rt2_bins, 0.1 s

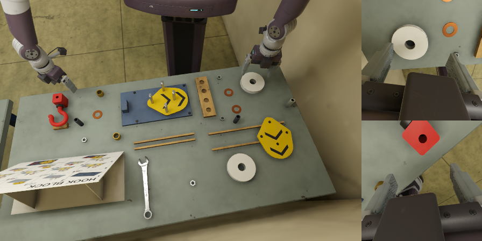R 381 -478 80, -1 0 -100, -31 -95 0, 94. L 274 338 150, 0 0 -100, 0 -100 0, 94. Base. Camera 809 90 816, -40 -5 -92, -11 99 0

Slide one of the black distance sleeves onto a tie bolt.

0 128 128 128 128 128 128 0 128 128 128 128 128 128 0 132 122 139
